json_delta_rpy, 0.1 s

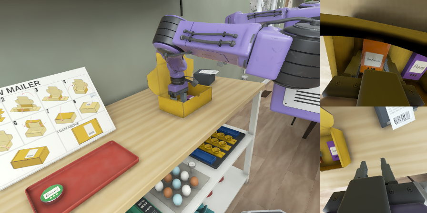R 504 -257 171, 26 0 -97, 1 -100 0, 36. L 556 52 18, 0 0 -100, 1 -100 0, 57. Base. Camera -9 668 423, 68 -59 -43, -69 -72 -10

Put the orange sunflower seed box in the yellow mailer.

{"left": {"grip": 0.67}}
